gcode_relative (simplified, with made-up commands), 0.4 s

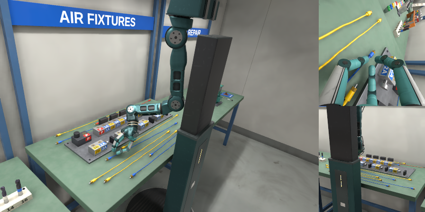R 210 254 41, 9 79 -60, 89 20 40, 18, tips 0 -17 152, 15 9 152, -15 9 152. Base. Camera -421 887 730, 48 -78 -41, -82 -57 12

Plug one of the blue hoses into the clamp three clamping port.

G91 G1 X1.8 Y22.0 Z-18.6 A0.0 B0.0 C0.0 S18.1
